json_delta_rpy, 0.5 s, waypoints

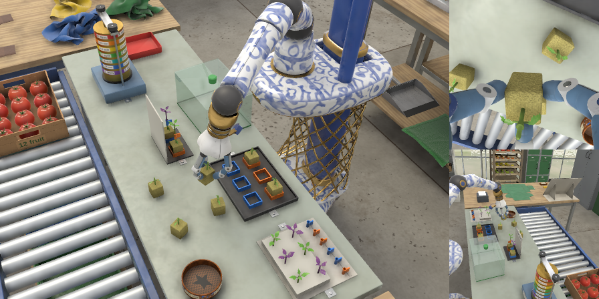R 561 359 150, 21 -7 -98, 16 99 -4, 35, tips 0 -26 146, 22 14 146, -21 12 145. Base. Camera 905 1181 1105, -31 -64 -70, -90 44 0

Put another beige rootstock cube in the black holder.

{"arm": {"position": {"x": -108.7, "y": 42.0, "z": -31.2}, "rotation": {"roll": 1.5, "pitch": -1.4, "yaw": -13.1}, "grip": 0.14, "thumb": {"thumb_x": 0.0, "thumb_y": 3.6, "thumb_z": -1.1}, "index": {"index_x": -5.0, "index_y": -3.0, "index_z": -1.8}, "middle": {"middle_x": 4.7, "middle_y": -2.7, "middle_z": -1.7}}, "base": {"forward": -0.1, "left": 0.0, "turn_left": 0.0}}
